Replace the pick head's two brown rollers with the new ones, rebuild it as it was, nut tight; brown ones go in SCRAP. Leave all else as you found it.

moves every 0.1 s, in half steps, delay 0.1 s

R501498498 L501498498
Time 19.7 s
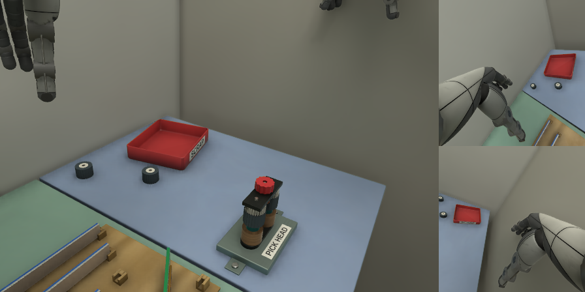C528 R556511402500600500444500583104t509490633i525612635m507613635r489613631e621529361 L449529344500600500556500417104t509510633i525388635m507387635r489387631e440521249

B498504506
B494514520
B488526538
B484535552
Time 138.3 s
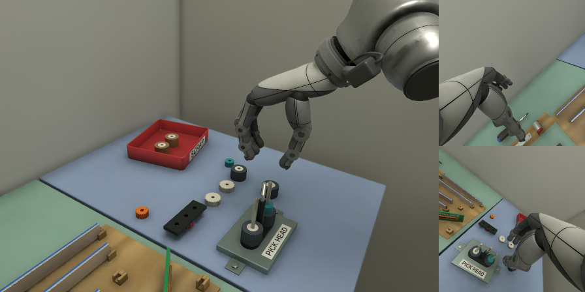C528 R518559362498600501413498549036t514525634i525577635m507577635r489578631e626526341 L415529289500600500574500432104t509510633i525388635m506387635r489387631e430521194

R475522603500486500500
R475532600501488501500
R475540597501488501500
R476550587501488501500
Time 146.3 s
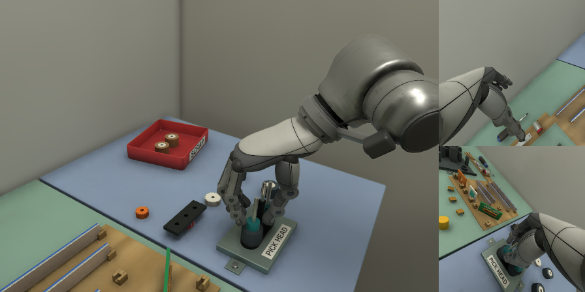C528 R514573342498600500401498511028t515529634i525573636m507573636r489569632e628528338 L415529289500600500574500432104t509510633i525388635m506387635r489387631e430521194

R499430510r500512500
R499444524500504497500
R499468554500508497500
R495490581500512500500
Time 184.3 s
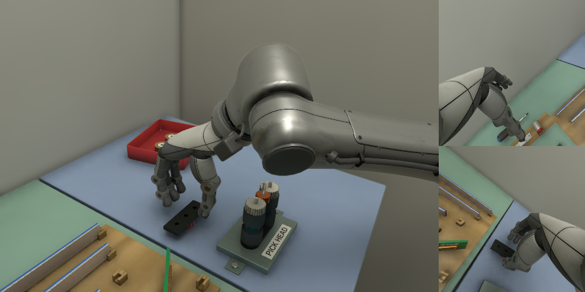C528 R489580352500600500415500553044t514521635i525581636m506581636r489582631e598543333 L415529289500600500574500432104t509510633i525388635m506387635r489387631e430521194

hold
hold
R501512499500498500500t501505500i500496500m500496500r500496500
R501524499t501508500i500492500m500492500r500493500
R501522499t502511500i500489500m500490500r500490500
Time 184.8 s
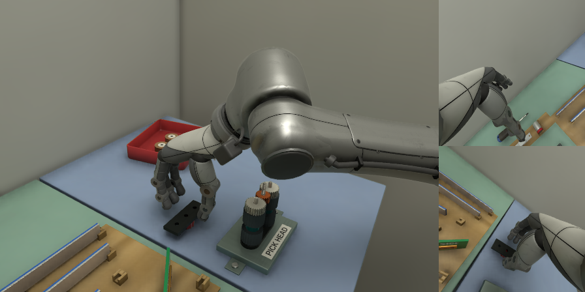C528 R489583352500600500415500553039t514523635i525579636m506579636r489580631e598544332 L415529289500600500574500432104t509510633i525388635m506387635r489387631e430521194

R501510499t502511500i500489500m500489500r500489500
Rt501505500i500494500m500494500r500495500
Rt500502499i499498499m500499499r500495500
Rt501507497i499497498r500499500
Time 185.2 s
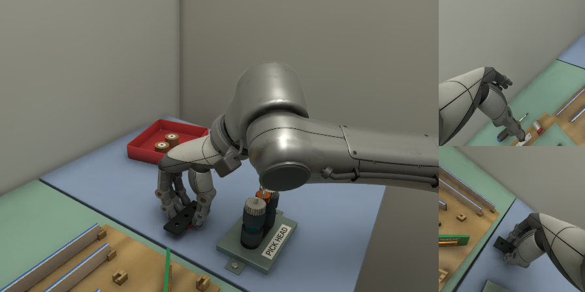C528 R489585352500600500415500552024t515529635i526569636m506570636r489570632e598544332 L415529289500600500574500432104t509510633i525388635m506387635r489387631e430521194

Rt501512496i499495498m500499498
R501500499t501514496i499494498m500497499r500498499
R501496499t501512497
R501486499t501511497i499493498
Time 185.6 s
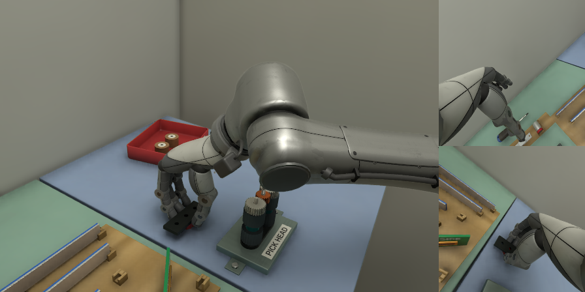C528 R489585352500600500415500553023t515531634i525570635m506570635r489570632e598544332 L415529289500600500574500432104t509510633i525388635m506387635r489387631e430521194

R501470499t501511497
R504444498t501511497e498480526
R508422497t501511497
R521410495t501511497
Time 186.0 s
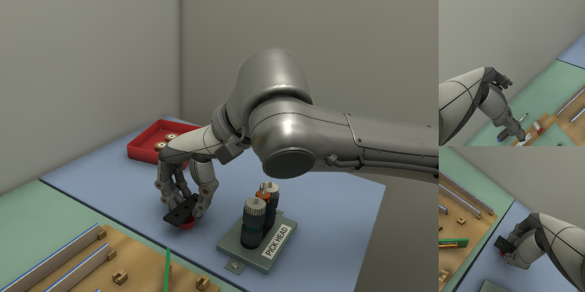C528 R489576352500600500415500553023t515531634i525570635m506570635r489569632e599541336 L415529289500600500574500432104t509510633i525388635m506387635r489387631e430521194

R537410493t500511497
R553426490t500511497
R570446487t500511497
R583468485t500511497
